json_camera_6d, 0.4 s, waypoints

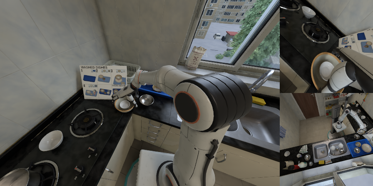R -100 96 756, 9 72 69, -98 -6 19, 136, tips 22 -4 178, 30 178 154, 6 177 155, -18 174 155, -41 169 129. Base. Camera 1480, 0 -70 -71
{"arm": {"position": [-0.100, 0.096, 0.756], "rotation": [-0.182, 0.695, -0.695, -0.979, -0.061, 0.195], "gripper": 0.136, "thumb": [0.022, -0.004, 0.178], "index": [0.030, 0.178, 0.154], "middle": [0.006, 0.177, 0.155], "ring": [-0.018, 0.174, 0.155], "little": [-0.041, 0.169, 0.129]}, "base": [0.000, 0.000, 0.000]}

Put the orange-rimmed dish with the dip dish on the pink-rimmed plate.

{"arm": {"position": [-0.101, 0.083, 0.745], "rotation": [-0.169, 0.700, -0.694, -0.982, -0.061, 0.178], "gripper": 0.136, "thumb": [0.022, 0.024, 0.181], "index": [0.030, 0.166, 0.160], "middle": [0.006, 0.171, 0.157], "ring": [-0.018, 0.170, 0.157], "little": [-0.041, 0.170, 0.127]}, "base": [0.000, 0.000, 0.000]}
